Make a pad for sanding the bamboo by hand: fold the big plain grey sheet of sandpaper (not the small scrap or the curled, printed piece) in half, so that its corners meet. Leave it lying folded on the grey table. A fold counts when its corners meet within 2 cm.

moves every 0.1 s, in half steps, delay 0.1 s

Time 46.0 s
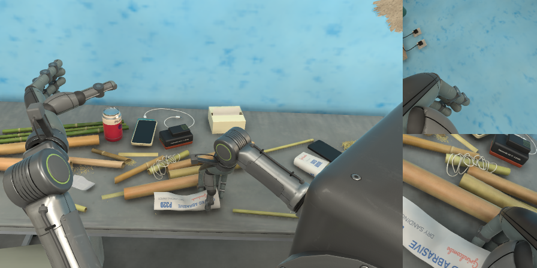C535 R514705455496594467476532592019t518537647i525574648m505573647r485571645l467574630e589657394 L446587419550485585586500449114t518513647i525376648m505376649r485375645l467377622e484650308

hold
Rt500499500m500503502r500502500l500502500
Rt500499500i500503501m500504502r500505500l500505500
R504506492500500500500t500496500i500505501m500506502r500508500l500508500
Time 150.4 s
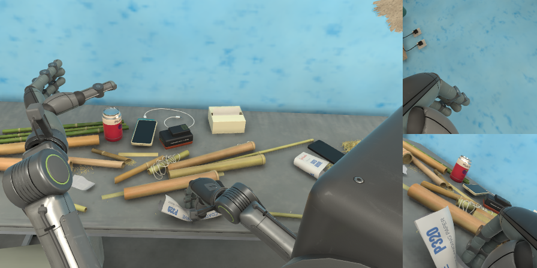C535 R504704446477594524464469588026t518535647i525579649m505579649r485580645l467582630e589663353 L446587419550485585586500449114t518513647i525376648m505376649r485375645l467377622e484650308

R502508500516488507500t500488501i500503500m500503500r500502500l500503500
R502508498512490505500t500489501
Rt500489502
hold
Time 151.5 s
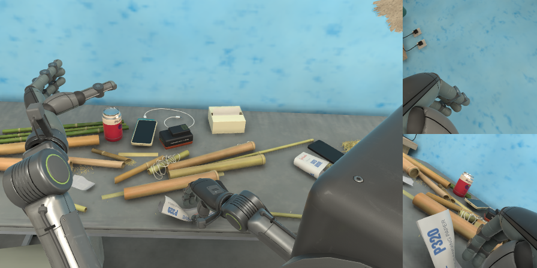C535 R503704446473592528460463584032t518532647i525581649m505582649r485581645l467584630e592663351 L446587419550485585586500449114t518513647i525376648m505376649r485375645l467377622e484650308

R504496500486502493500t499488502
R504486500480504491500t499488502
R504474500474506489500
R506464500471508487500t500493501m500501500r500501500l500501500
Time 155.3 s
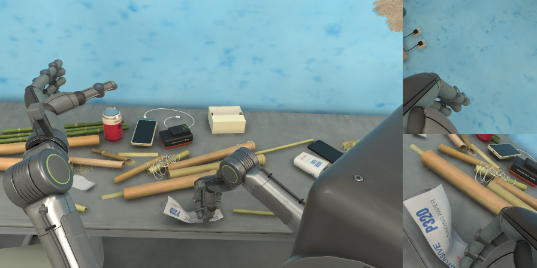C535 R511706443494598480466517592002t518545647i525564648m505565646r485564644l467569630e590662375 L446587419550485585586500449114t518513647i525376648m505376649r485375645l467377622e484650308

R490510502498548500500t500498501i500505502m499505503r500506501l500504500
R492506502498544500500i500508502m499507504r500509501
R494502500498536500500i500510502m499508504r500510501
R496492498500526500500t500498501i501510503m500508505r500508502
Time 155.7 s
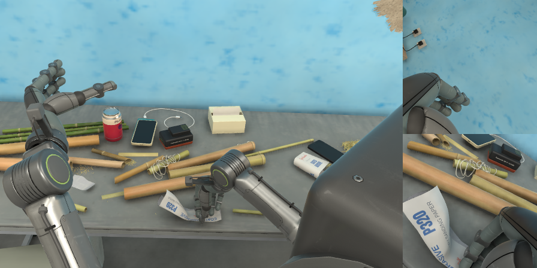C535 R510706444490598481487517598007t518542648i525568648m505567647r485570644l467573630e585661373 L446587419550485585586500450114t518513647i525376648m505376649r485375645l467377622e484650308

R498480498500516500500i501509502m500508504r500506502
R500462494m500508504
R502444492500500500500
R506432490500496500500i500497500r500498500
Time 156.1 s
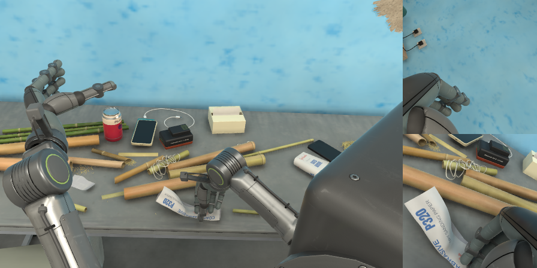C535 R510700443489598482492517598016t518541648i525575650m505575651r485575646l467573630e583661372 L446588419550485585586500449114t518513647i525376648m505376649r485375645l467377622e484650308

R509432488500492500500i500495499m500498499r500496499
R508442490500490500500m500496498
R506458492500490500500m500495498
R504474496
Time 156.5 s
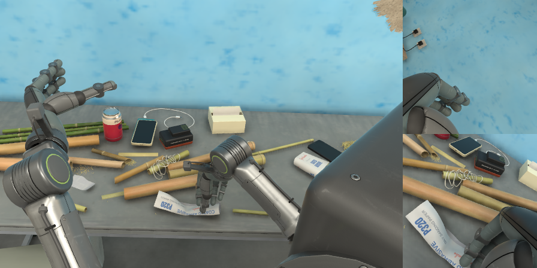C535 R511692442490598482487517598012t518541648i525570649m505571650r485571645l467573630e583661373 L446587419550485585586500449114t518513647i525376648m505376649r485375645l467377622e484650308

hold
hold
hold
hold
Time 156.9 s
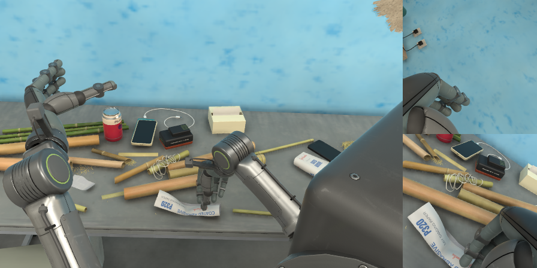C535 R511691442490598481486517598011t518541648i525570649m505570649r485571645l467573630e583661373 L446587419550485585586500449114t518513647i525376648m505376649r485375645l467377622e484650308

L500506504498502498500
L497516512494502496500
L493534528486506489500
L490550540481508485500
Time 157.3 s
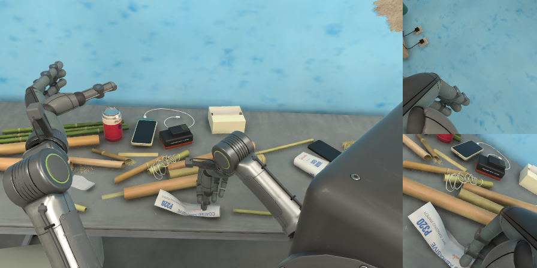C535 R511691442490598481486517598011t518541648i525570649m505570649r485571645l467573630e583661373 L445591422551487585585495448114t518513647i525376648m505376649r485375645l467377622e483650308

L488568551473510479500
L485584559469510477500
L485592561465510474500
L485596559463510472500
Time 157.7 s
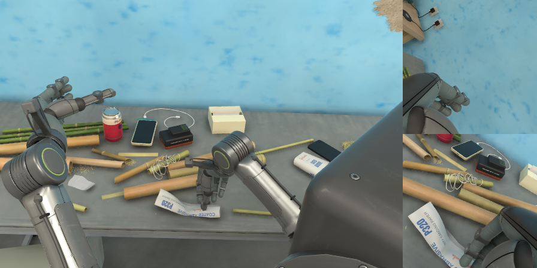C535 R511691442490598481486517598011t518541648i525570649m505570649r485571645l467573630e583661373 L443604431555494583580475445114t518513647i525376648m505376649r485375645l467377622e479647312

L487598555461510472500
L488598550461510472500
L490598542459508472500
L490596536459506472500
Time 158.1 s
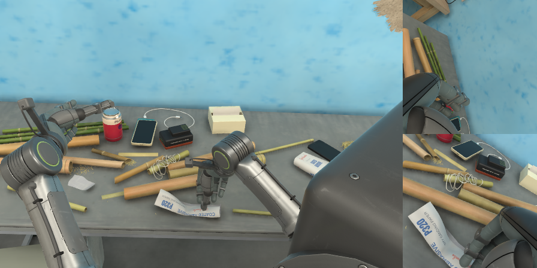C535 R511691442490598481486517598011t518541648i525570649m505570649r485571645l467573630e583661373 L441619439559501581572455448114t518513647i525376648m505376649r485375645l467377622e474642316

L493594530459506472500
L495594524459504472500
L495592518459504472500
L495590512459502474500
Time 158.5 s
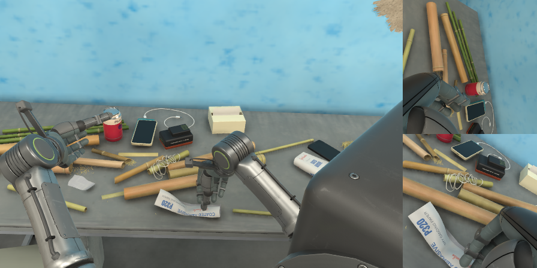C535 R511691442490598481486517598011t518541648i525570649m505570649r485571645l467573630e583661373 L440636444563509577560431459114t518513647i525376648m505376649r485375645l467377622e470638321

L498586506459502474500
L498584500459502474500
L500580494457500474500
L500576490457500474500
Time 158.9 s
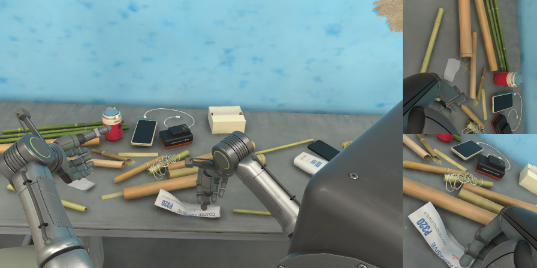C535 R511691442490598481486517598011t518541648i525570649m505570649r485571645l467573630e583661373 L440649444565516575550417474114t518513647i525376648m505376649r485375645l467377622e466632325

L503574484457498474500
L503570480459498476500
L503566472457498476500
L503562468457498476500
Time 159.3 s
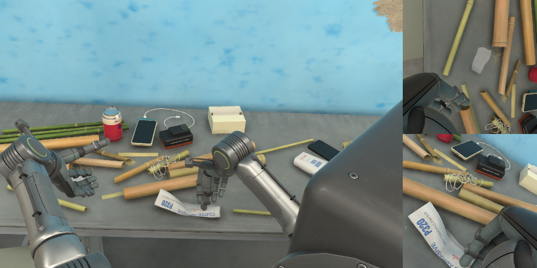C535 R511691442490598481486517598011t518541648i525570649m505570649r485571645l467573630e583661373 L440663441567524570536407497114t518513647i525376648m505375649r485375645l467377622e462627329

L504556464457496476500
L506552460459496478500
L506544460463496480500
L506538462467496482500
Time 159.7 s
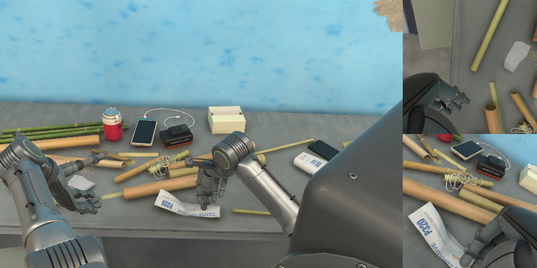C535 R511691442490598481486517598011t518541648i525570649m505570649r485571645l467573630e583661373 L441672435569530566524405519114t518513647i525376648m505375649r485375645l467377622e459621332

L505526470473498487500
L505516476480498491500
hold
L502502490494500498500
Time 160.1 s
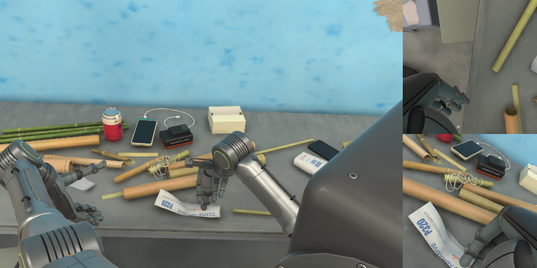C535 R511691442490598481486517597011t518541648i525570649m505570649r485571645l467573630e583661373 L441675432570533564518406529114t518513647i525376648m505375649r485375645l467377622e457618334

hold
hold
hold
hold
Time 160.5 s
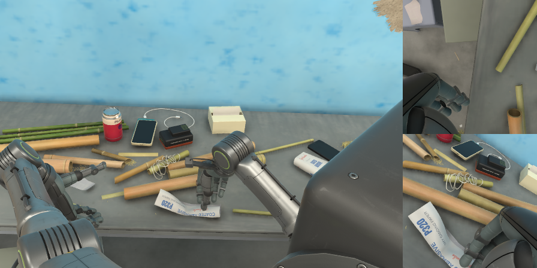C535 R511691442490598481486517597011t518541648i525570649m505570649r485571645l467573630e583661373 L441675432570533563518406529114t518513647i525376648m505375649r485375645l467377622e457617334

hold
hold
L504496496
L504494494
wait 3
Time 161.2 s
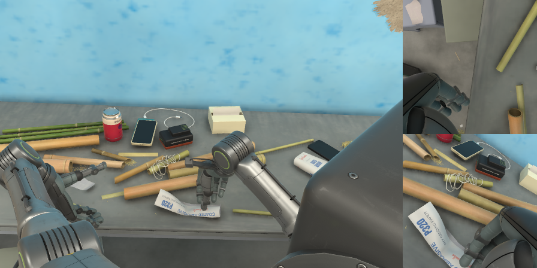C535 R511691442490598481486517597011t518541648i525570649m505570649r485571645l467573630e583661373 L441675431570533563518406529114t518513647i525376648m505375649r485375645l467377622e457618334

hold
R494494502496500500500
R484490507492502500500l500499500
R465486514486506499500
R449482522480510497500t500501500i500499500r500499500
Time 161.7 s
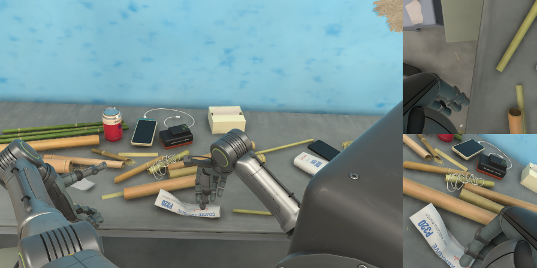C535 R508690443490597477488522597011t518541648i525570649m505570649r485571645l467573630e581660377 L442674431570533563518406529114t518513647i525376648m505375649r485375645l467377622e457618334

R429480527476510497500
R414480532476510497500
R406488532480508497500
R405496530486506499500
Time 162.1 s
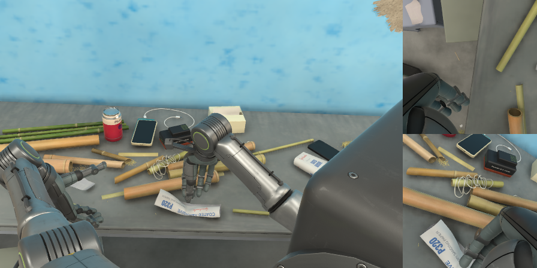C535 R496688447490594466493533594010t518542648i525569649m505570649r485570645l467572630e570653391 L441675432570533563518406529114t518513647i525376648m505375649r485375645l467377622e457618334

R415508522492504500500
R429518517
R447528512
R466536506
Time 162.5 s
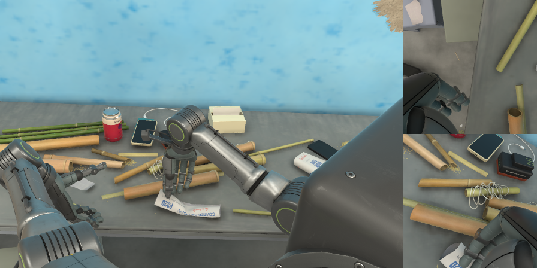C535 R484690451491592462494537593010t518542648i525569649m505570649r485570645l467572630e561647397 L441675432570533563518406529114t518513647i525376648m505375649r485375645l467377622e457618334

R482542505
R492542504
R496540502
R498538502
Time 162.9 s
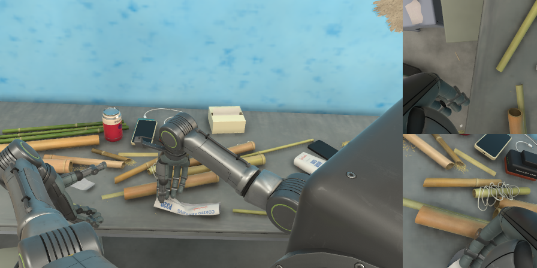C535 R481698452490592462494537593010t518542648i525569649m505570649r485570645l467572630e559646397 L441675432570533563518406529114t518513647i525376648m505375649r485375645l467377622e457618334

R500532500
R502526500
R502518500
R502512500
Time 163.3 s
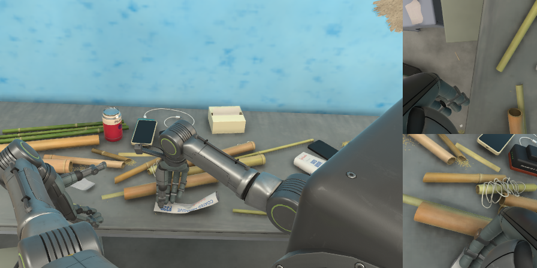C535 R481702452490592463494537593010t518542648i525569649m505570649r485570645l467572630e559646397 L441675432570533563518406529114t518513647i525376648m505375649r485375645l467377622e457618334

R502506500
hold
hold
hold
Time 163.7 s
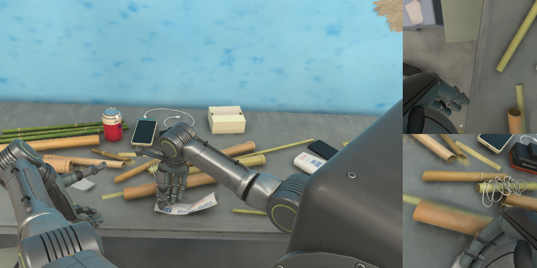C535 R481703452490592463494537593009t518542648i525569649m505570649r485570645l467572630e560646397 L441675432570533563518406529114t518513647i525376648m505375649r485375645l467377622e457618334

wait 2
R500498498502500500500m500499500
R500500498508500500500t500501500i500499500r500499500l500499500
R498502496514498501500
R498504494522496503500t500502500m500499500r500499500l500498500
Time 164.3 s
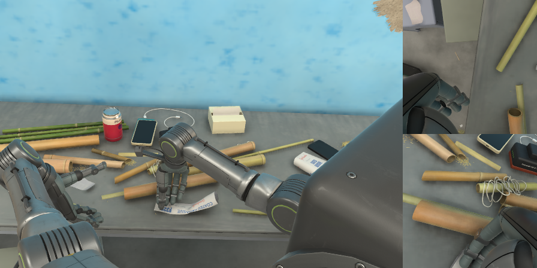C535 R481703452490593466494534594008t518543648i525569649m505568649r485569644l467572630e560647395 L441675432570533563518406529114t518513647i525376648m505375649r485375645l467377622e457618334

R496506492530494503500i500499500m500499500r500499500
R498510490536494504500m500499500
R498512492542492504500i500498500
R498514490542492504500r500500501
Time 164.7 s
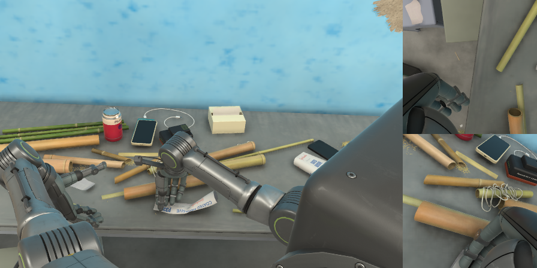C535 R481704452489597479491520598006t518544648i525568649m505567649r485568644l467570630e561651386 L441675432570533563518406529114t518513647i525376648m505375649r485375645l467377622e457618334

R498512490540490506500
R500514490536490506500t499501499
R500514492526492503500
R502514494518496503500t499502499i499501500
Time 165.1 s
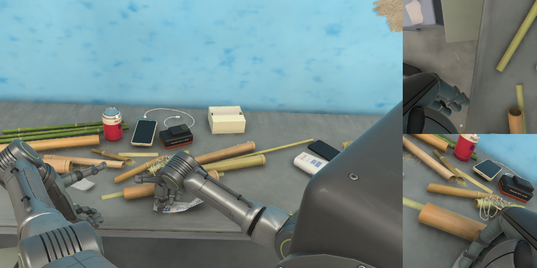C535 R480706452487599502485497599005t518543648i525566649m505566648r485567645l467570630e563654375 L442674431570533563518406529114t518513647i525376648m505375649r485375645l467377622e457618334

hold
Rt499503499m500501501r499501500
Rt499502500
hold
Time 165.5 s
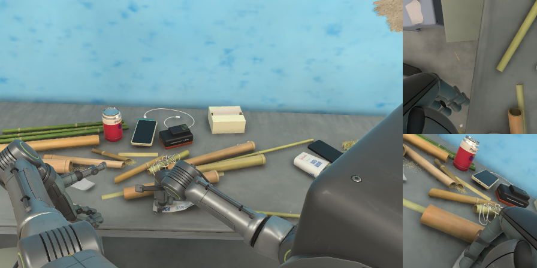C535 R480706452486599506485492599005t518544648i524567649m505567649r485568645l467570630e563654373 L441674431570533563518406529114t518513647i525376648m505375649r485375645l467377622e457618334

Rt500503499i500499500r500497500l500497500
Rt501507498i500497499m500499500r501494500l500494500
Rt501506498
hold
Rm500499500
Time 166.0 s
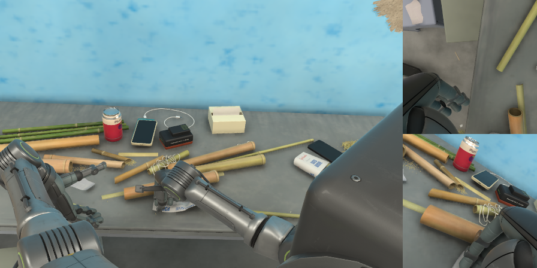C535 R480706452486599506485492598002t519545647i524565648m505566648r485563645l467565630e563654373 L441674431570533563518406529114t518513647i525376648m505375649r485375645l467377622e457618334

hold
hold
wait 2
R504510498496500500500
R504506498494500500500
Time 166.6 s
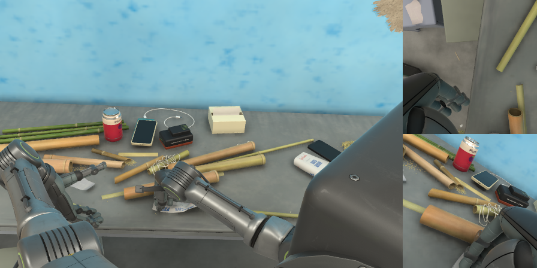C535 R480706452487599506484492598000t519548647i524565648m505565648r486562645l467564630e563654373 L441674431570533563518406529114t518513647i525376648m505375649r485375645l467377622e457618334

R504502498490502498500
R504494498486504497500
R504484498482506497500
R504472500478506497500
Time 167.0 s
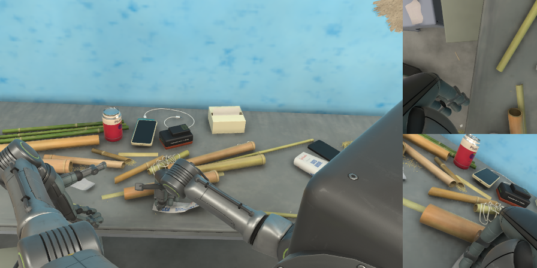C535 R480705452488599500486498599000t519549646i524565648m505565648r486562645l467564630e562654376 L441675432570533563518406529114t518513647i525376648m505375649r485375645l467377622e457618334

R504458500474508499500t500499500m500501500r500501500l500501500
R504448498472510497500t499496502i501502501m500502501r500504500l500504500
R504444498474510497500t499495502i501503501m500503501r500506500l500506500
R504446496476510497500t499495502
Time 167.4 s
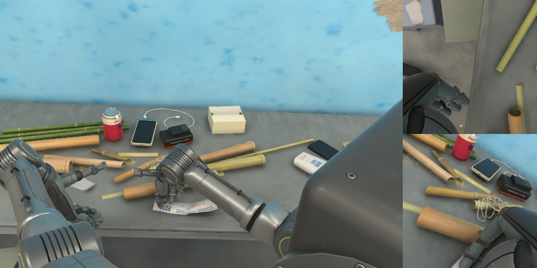C535 R481699452489599487491512599003t518546648i525566649m505567649r486565645l467568630e561652382 L441674432570533563518406529114t518513647i525376648m505375649r485375645l467377622e457618334

R504454496480508497500l500503500
R504464496484506499500t500499500
hold
hold
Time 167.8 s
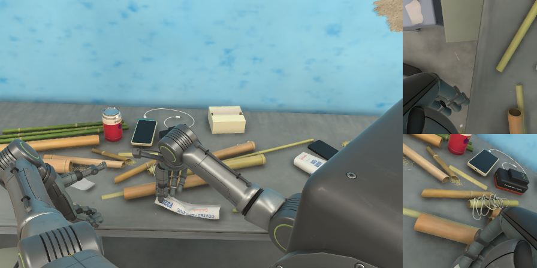C535 R481693451489597479495521598006t518544648i525568649m505568649r486568645l467571630e559650387 L441675432570533563518406529114t518513647i525376648m505375649r485375645l467377622e457618334

hold
hold
hold
R502494498
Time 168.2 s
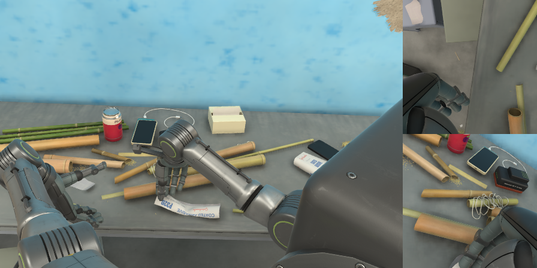C535 R481692451489597478495522597006t518544648i525568649m505568649r486568645l467571630e559650388 L441675432570533563518406529114t518513647i525376648m505375649r485375645l467377622e457618334

R504488496
R510482492
R521478489t500499500i500501500r500501500l500501500
R533476483498500500500
